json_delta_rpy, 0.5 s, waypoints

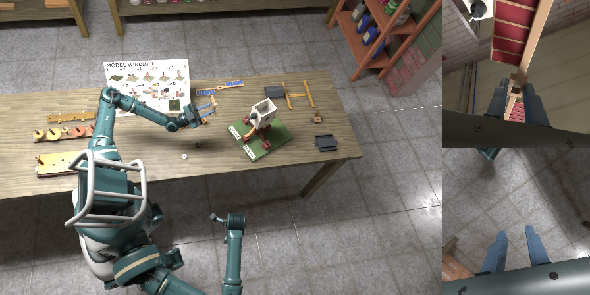R 404 -236 168, -1 0 -100, 65 76 -1, 28. L 573 287 300, 84 -25 48, -1 88 47, 23. Base. Camera 159 -419 1472, 27 38 -88, 88 -46 7

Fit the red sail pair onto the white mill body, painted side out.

{"right": {"position": {"x": -0.2, "y": 0.1, "z": 0.1}}, "left": {"position": {"x": 93.4, "y": -106.4, "z": -51.8}, "rotation": {"roll": -28.5, "pitch": 12.7, "yaw": 5.0}, "grip": 0.01}, "base": {"forward": 0.2, "left": -0.1, "turn_left": 0.0}}
